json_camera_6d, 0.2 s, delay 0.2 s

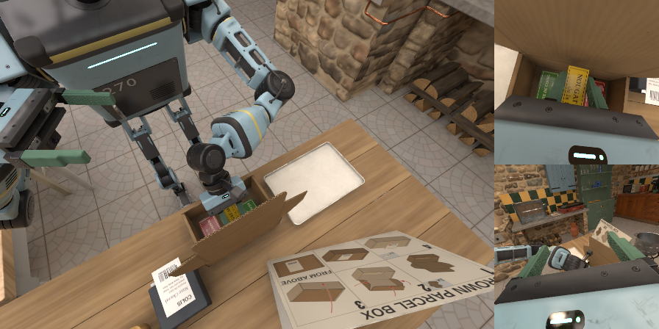R -234 -60 340, 100 0 6, 4 82 -57, 110. L -27 160 611, 33 84 42, -86 46 -23, 37. Camera 1508, -2 -48 -88
{"right": {"position": [-0.234, -0.060, 0.340], "rotation": [0.047, -0.568, -0.822, 0.038, 0.823, -0.566], "gripper": 0.110}, "left": {"position": [-0.027, 0.160, 0.611], "rotation": [0.386, 0.289, -0.876, -0.860, 0.456, -0.229], "gripper": 0.037}}

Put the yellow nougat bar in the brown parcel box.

{"right": {"position": [-0.234, -0.060, 0.340], "rotation": [0.047, -0.568, -0.822, 0.038, 0.823, -0.566], "gripper": 0.110}, "left": {"position": [-0.027, 0.186, 0.659], "rotation": [0.387, 0.288, -0.876, -0.859, 0.458, -0.229], "gripper": 0.028}}
